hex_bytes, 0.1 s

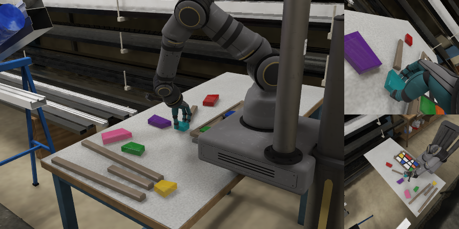R 10 546 1189, 0 100 1, 61 -1 79, 30, tips 13 17 104, 17 60 105, 3 60 105. Base. Camera 575, -2 39 92, 100 4 0

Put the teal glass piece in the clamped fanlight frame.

8028517768147EF7A8CDA800800800800800800800800800800800800
